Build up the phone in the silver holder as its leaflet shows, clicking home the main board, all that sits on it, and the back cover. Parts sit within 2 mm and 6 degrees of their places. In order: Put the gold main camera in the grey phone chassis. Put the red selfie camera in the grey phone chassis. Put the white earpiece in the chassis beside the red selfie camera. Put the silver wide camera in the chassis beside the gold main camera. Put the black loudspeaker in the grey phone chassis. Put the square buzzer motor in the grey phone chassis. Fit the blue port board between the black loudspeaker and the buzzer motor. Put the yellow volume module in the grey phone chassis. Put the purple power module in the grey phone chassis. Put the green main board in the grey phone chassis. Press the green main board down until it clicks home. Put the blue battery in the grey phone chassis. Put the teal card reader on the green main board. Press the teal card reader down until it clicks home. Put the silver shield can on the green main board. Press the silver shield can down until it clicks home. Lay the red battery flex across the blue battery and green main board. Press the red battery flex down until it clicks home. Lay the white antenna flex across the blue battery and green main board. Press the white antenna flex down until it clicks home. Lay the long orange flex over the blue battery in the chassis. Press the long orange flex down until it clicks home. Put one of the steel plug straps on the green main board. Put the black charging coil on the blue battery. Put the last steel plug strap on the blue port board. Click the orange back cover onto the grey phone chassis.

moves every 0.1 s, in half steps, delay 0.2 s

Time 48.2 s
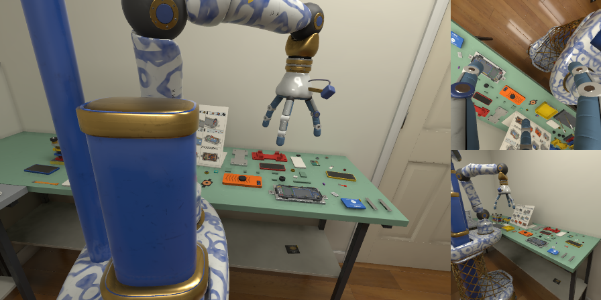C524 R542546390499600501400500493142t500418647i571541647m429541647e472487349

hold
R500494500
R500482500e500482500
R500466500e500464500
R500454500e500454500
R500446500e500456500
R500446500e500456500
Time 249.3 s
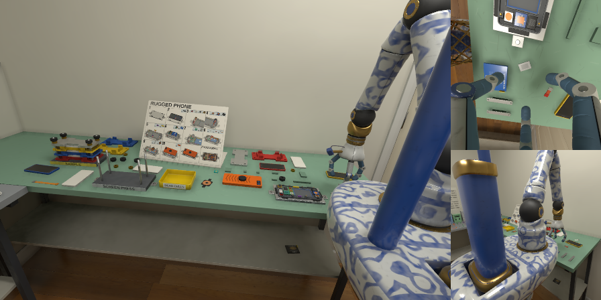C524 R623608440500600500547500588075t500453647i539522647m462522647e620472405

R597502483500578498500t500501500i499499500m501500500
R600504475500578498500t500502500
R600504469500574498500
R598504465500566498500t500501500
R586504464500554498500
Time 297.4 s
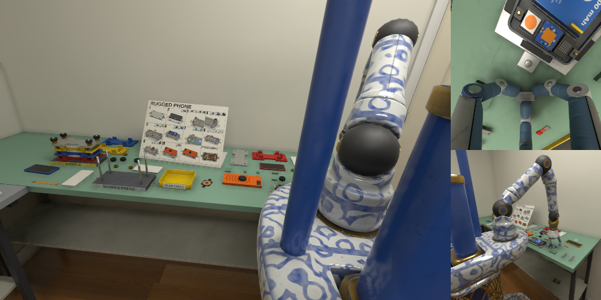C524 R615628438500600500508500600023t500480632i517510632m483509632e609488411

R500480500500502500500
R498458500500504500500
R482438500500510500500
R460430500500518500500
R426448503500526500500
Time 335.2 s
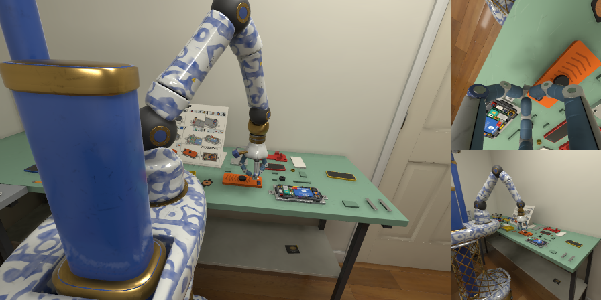C524 R531610439500600500500500600011t500486632i512508633m490506631e500479406

Ri497497498
hold
hold
R536502495500502500500
R575504489500504500500
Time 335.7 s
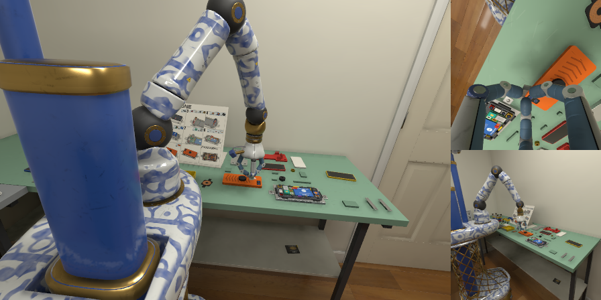C524 R529610439500600500500500600011t500486632i512508633m490506631e498479406

R603504485500508500500
R617504482500510498500
R621506482500512498500
R619508482502510498500
R601516485502508498500
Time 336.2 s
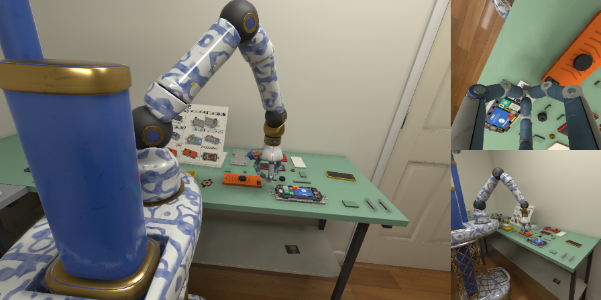C524 R548611436500600500504500600011t500486633i511508633m490506631e508485404

R579526489500506498500
R550536494500504498500
R522540498
R504526500502502498500
R500508500
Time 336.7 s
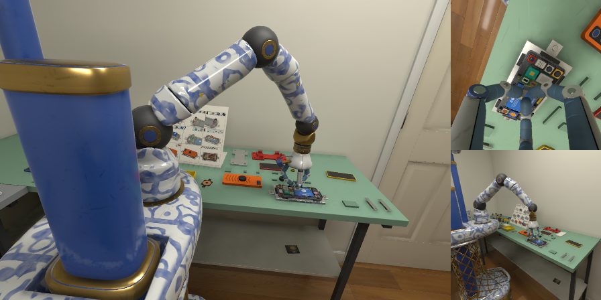C524 R572617433500600500511500599011t500486633i511508633m490506631e521498402

hold
hold
R500506502
R500512504498500498500
hold
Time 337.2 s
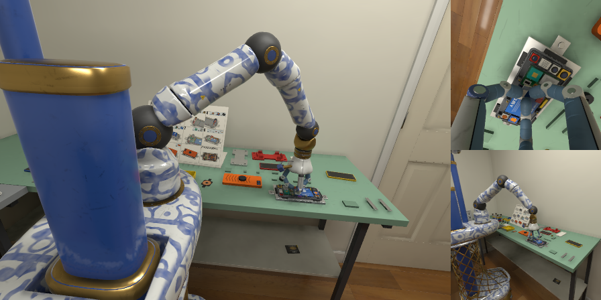C524 R573620433500600501512499599011t500486633i511508633m490506631e522500403

hold
hold
hold
R500500498501512484500
R498500496501522470500
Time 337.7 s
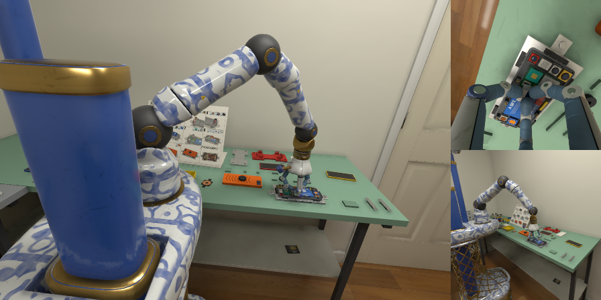C524 R573622433501600500512500599011t500486633i511508633m490506631e522501404

R496498498502516474500t500501499i498496497
hold
hold
hold
hold
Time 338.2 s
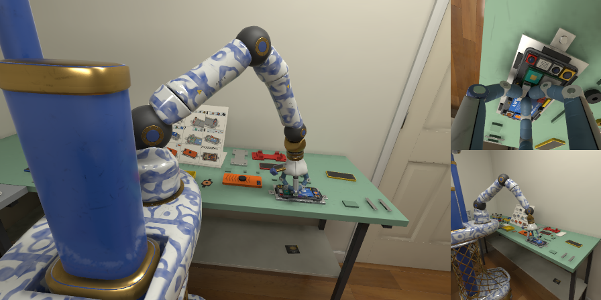C524 R573622433517599500522496597011t500485633i511507632m490506631e517497409

hold
R500500500500502500500
R500502502500506500500
R500504502498506500500
R500504500t500503498i500497499
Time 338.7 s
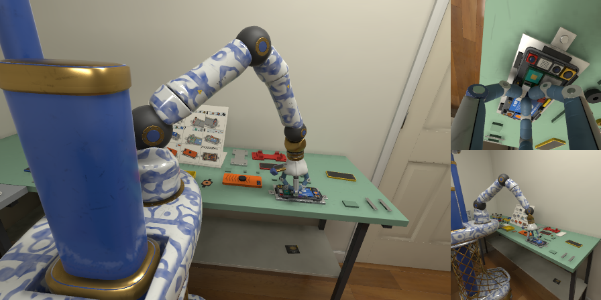C524 R573622433517599500523497597011t500485633i510507632m490506631e517497409

hold
Rt500502499i499499499
Ri498499499
hold
Rm501499500
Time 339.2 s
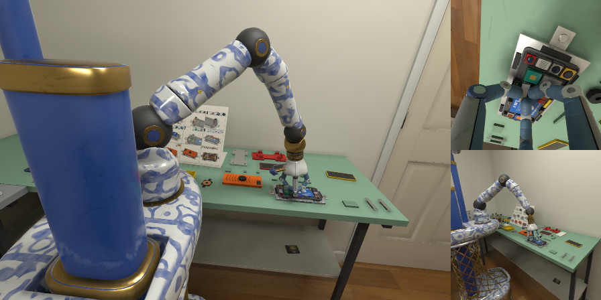C524 R573622433517599498525497597009t500486632i511506631m490506631e517498410

R500502500502504500500
R502502500504510502500
R502502500504512504500
R504502500504514504500
R504502498504514504500
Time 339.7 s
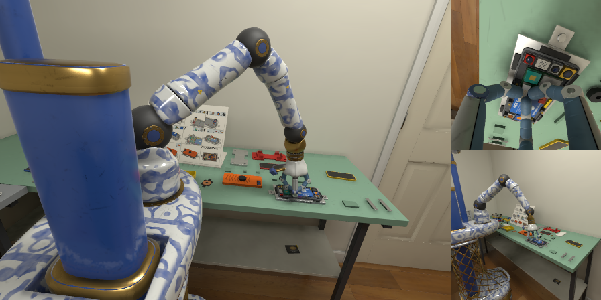C524 R573623433516599499528496596009t500486632i510507631m491505631e517498410

R504502498504514504500
R504502498504512504500
R500500500500498500500
R498498500498492498500
R498498500498494498500
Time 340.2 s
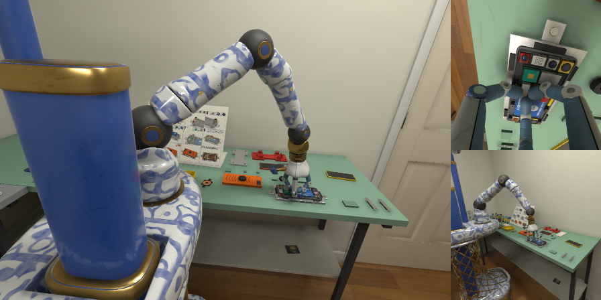C524 R574623432512599502540494591008t500486632i510506631m491505631e519499408

R500500500
hold
hold
R502500500500504502500
R504502500502508504500
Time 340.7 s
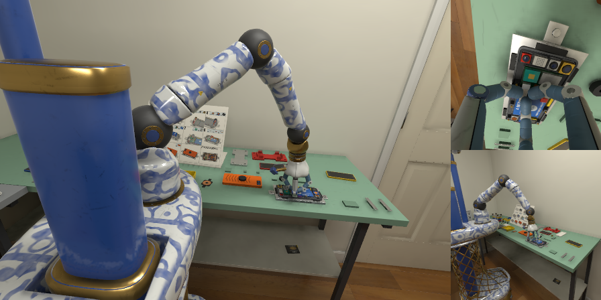C524 R574623433513599501536494593008t500487632i510507631m491505631e518499408

hold
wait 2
Rt500501500i499499500
Rt500501500i500500501
Rt500499500i501501500m499501500
Rt500498500i502501500m498501500
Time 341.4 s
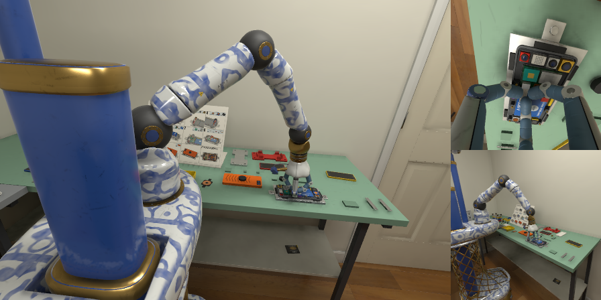C524 R574623433512599501540494592008t500487632i510507632m491505631e519499408

Rt500497500
Ri502501500m498501500
hold
hold
Ri502501500
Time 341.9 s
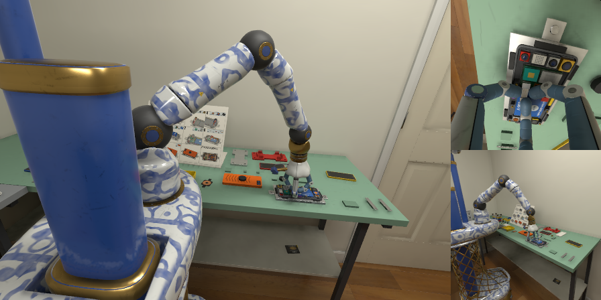C524 R574623432512599502540494592013t500484632i512508631m489506631e519499408

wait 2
R500498500
R500492500
R500488500m499501501
R498490498498500502500t500505500i498498501m502499502
R498496496497500510500
R498500496497500514500t500505500i497498501m503498501
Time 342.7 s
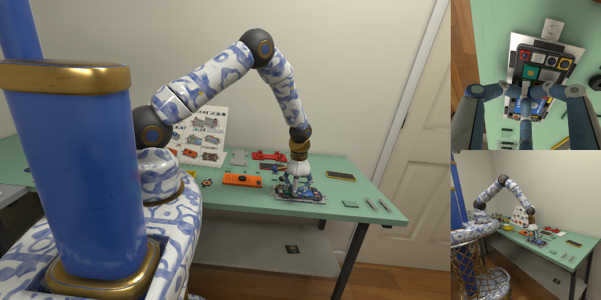C524 R574621432512599501539494592014t500484632i513509631m488507631e519498407

R502502496499500516500t500504500i496498500m504497500
R502502498499500512500t500504500i496497500m504497500
R500504500t500504500i496497500m504497500
R500506500t500504500i496497500m504498500
R500508500t500504500i496497500
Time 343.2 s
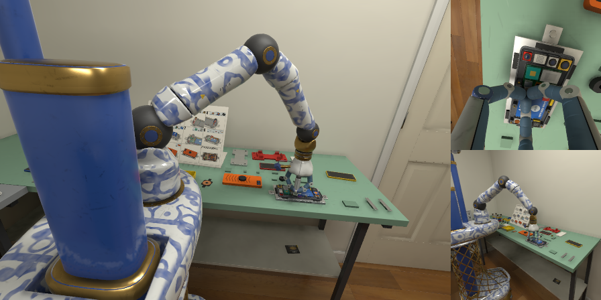C524 R574622432500600500540500592002t500492632i508505632m493504633e521501405

R500508500t500502498i497498498m504498497
R500510500t500503498i496498497m505497497
R500514500
R500516498
Rm505498497
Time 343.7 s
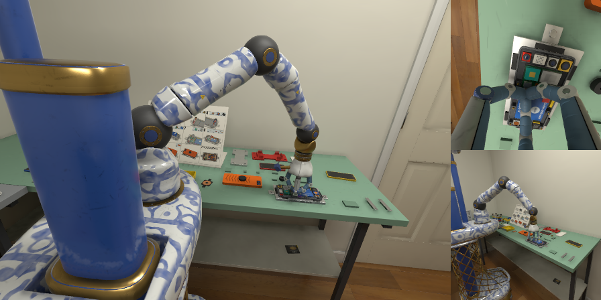C524 R574623432501600500540500592000t500493633i507503632m494503633e522502406

hold
Rt500502499m504498498
R500508498
R500502498m504499498
R500498500
R500494500
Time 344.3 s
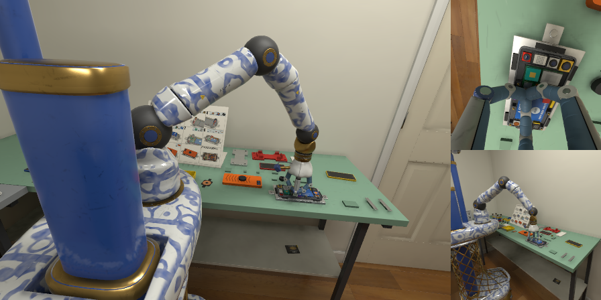C524 R574623432501600500540500592000t500493632i507504632m494503633e522502406

R500490500
R500486500t500502498m504499497
R500490500
hold
hold
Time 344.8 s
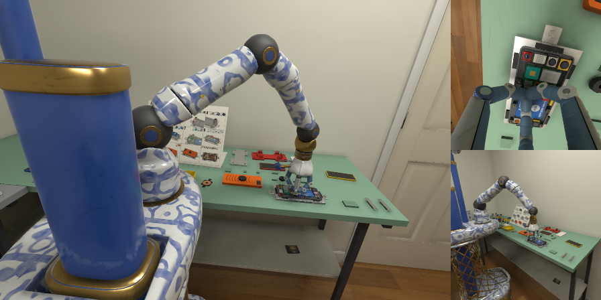C524 R574621432501600500540500592000t500493633i507504632m494504633e521501405

R500474500t500501499m503499498
R500446500t500496499i501501499m498502498
R500420498t500489500i508505500m491506499
R496404500t500485501i512507500m487508500
R480396504500498502500t500489501
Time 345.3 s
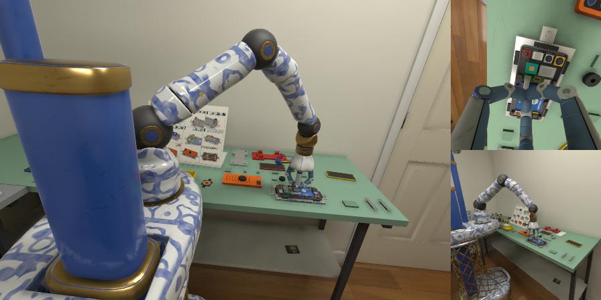C524 R574615432501600500540500592000t500491632i507504632m493504633e519498404

R457402508
R425434515498498502500
R395470519498496502500m499500500
R381490522t500501500
R377498521500498502500
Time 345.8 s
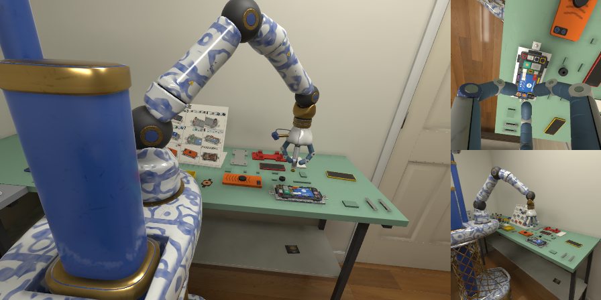C524 R565591433501600500538500592029t500477633i519511632m481512633e506482401

R375500521500496502500m500499500
R377500523500496502500
R377500523500496502500
R375500523
R377500521500496502500
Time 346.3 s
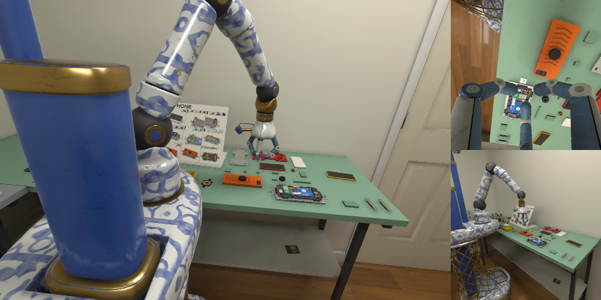C524 R533590439501600500535500594029t500478633i519511632m480511633e488471400

R377500523500496502500
R377500523500496502500
R377500523500496502500
R377500521500496502500
R379500522500496504500
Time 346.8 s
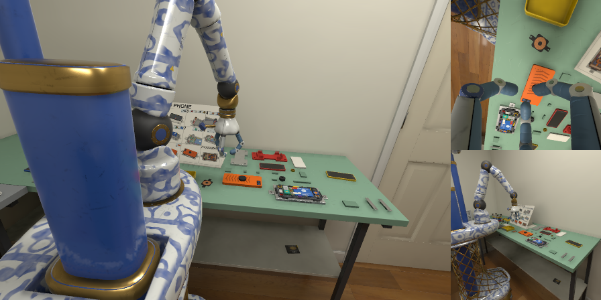C524 R501590444501600500532500595029t500478633i519511632m481511633e472466398

R377500523500496504500
R377500523500496502500
R377500523500494502500
R377500521
R377500515500496504500
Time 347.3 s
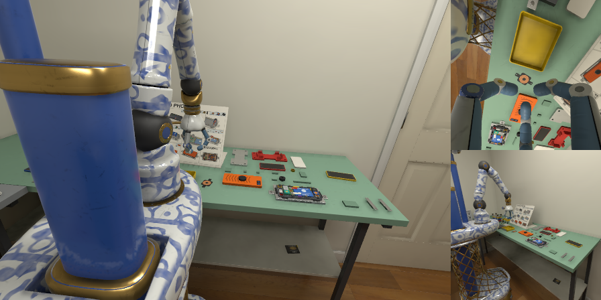C524 R468590450501600500529500596029t500478633i519511632m481511633e462464398

R374500507500496504500
R375500497500494502500
R375500493500494502500e476508522
R375500491500496504500
R375500489500496504500
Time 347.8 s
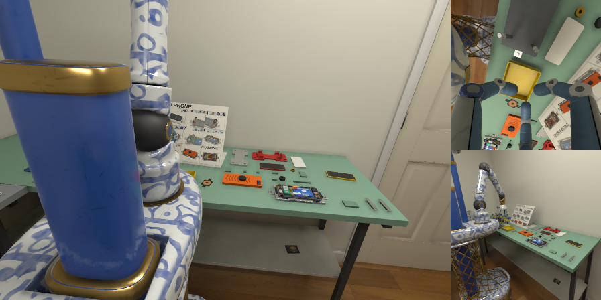C524 R436590452501600500525500597029t500478633i519511632m481511633e454465403

R374502487
R375502489500496502500
R375500489500496502500
R375500489500496502500
R375500489500496504500
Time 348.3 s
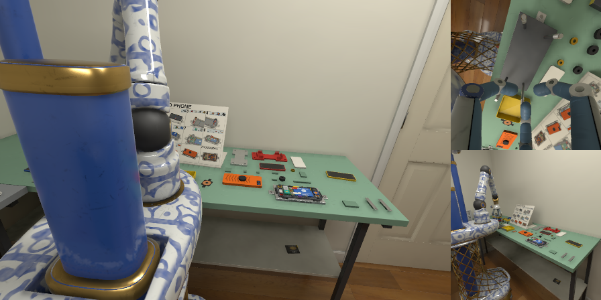C524 R403590449501600500521500598029t500478633i519511632m481511633e444469410

R377500489500496504500
R376500487500496502500
R374500487500496502500
R375500489500496502500
R377500489502496502500
